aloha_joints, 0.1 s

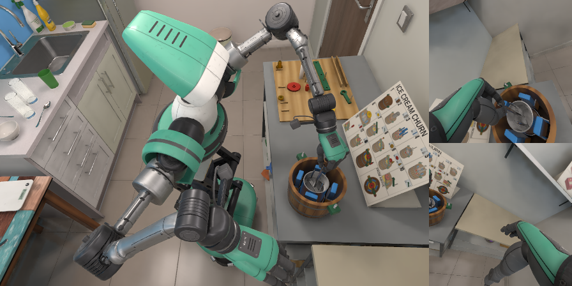R joints 73 102 -24 115 -78 93 -160, 348 -414 431, 0 0 -100, 100 -1 0, 96, tips 15 -12 123, 21 106 124, 4 106 125, -13 107 122, -28 104 102. L joints 134 26 -126 104 112 -29 19, 487 -36 234, -2 -7 -100, -64 76 -4, 0, tips 16 -38 124, 16 -55 125, 7 -45 63, -11 -43 56, -22 -42 51. Torso joints 273. Base. Camera 368 -540 1004, -29 53 -80, 94 32 -13
[2.340, 0.450, -2.198, 1.820, 1.959, -0.513, 0.329, 0.00, 0.016, -0.038, 0.124, 0.016, -0.055, 0.125, 0.007, -0.045, 0.063, -0.011, -0.043, 0.056, -0.022, -0.042, 0.051, 1.276, 1.783, -0.412, 1.999, -1.354, 1.616, -2.798, 1.00, 0.015, -0.012, 0.123, 0.021, 0.106, 0.124, 0.004, 0.106, 0.125, -0.013, 0.107, 0.122, -0.028, 0.104, 0.102, 0.273, 0.000, 0.000, 0.000]

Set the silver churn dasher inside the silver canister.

[2.351, 0.427, -2.237, 1.862, 1.823, -0.460, 0.451, 0.00, 0.020, -0.058, 0.115, 0.020, -0.035, 0.115, 0.007, -0.045, 0.063, -0.011, -0.043, 0.056, -0.022, -0.042, 0.051, 1.275, 1.777, -0.404, 1.998, -1.356, 1.623, -2.796, 1.00, 0.015, -0.012, 0.123, 0.021, 0.106, 0.124, 0.004, 0.106, 0.125, -0.013, 0.107, 0.122, -0.028, 0.104, 0.102, 0.272, 0.000, 0.000, 0.000]
